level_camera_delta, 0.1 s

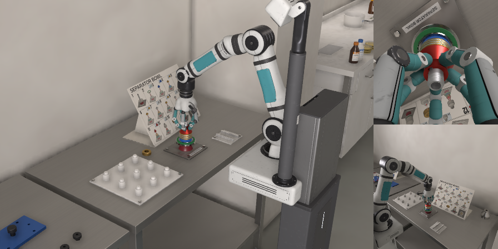R 3 1015 2061, 0 100 0, -84 0 54, 26, tips 0 -21 145, 20 -7 146, 13 17 145, -12 17 146, -20 -7 145. Base. Camera 2007, 0 44 90, 100 -1 0

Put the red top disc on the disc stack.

R500501500500500500502t500499500i501500500m500501500r500501500l499500500
